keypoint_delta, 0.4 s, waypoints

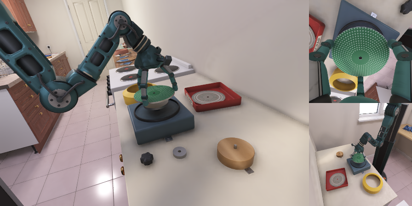R -37 230 551, 0 100 0, -98 0 -18, 142, tips 0 -79 154, 69 40 152, -69 40 152. Base. Camera 1263, -7 45 89, 99 15 0

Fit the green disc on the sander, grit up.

R500508499484501497514501503t500512502i476490504m524490504
